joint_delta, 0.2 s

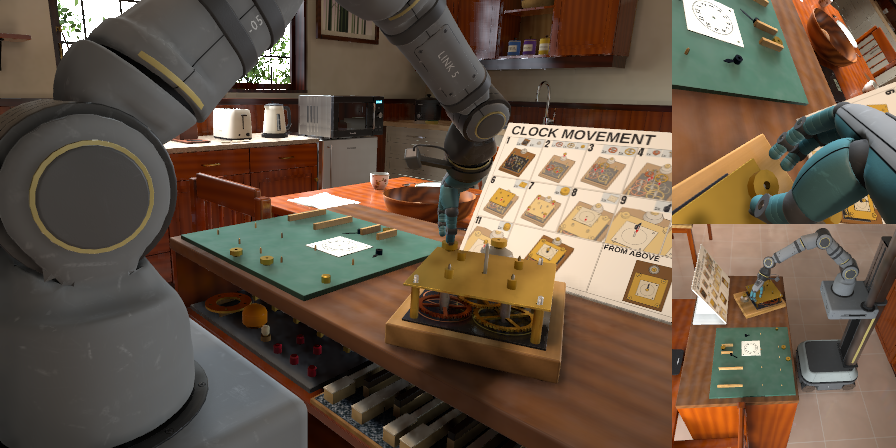R joints 4 39 6 84 35 33 -66, 598 80 113, -2 -1 -100, 77 64 -2, 32, tips 12 17 105, 20 61 106, 5 61 106. Torso joints 591. Base. Camera -28 -344 323, 65 71 -26, 74 -67 1

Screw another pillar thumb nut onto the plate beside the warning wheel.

R567645578263435783258499t500500500i500500500m500500500 B500500500
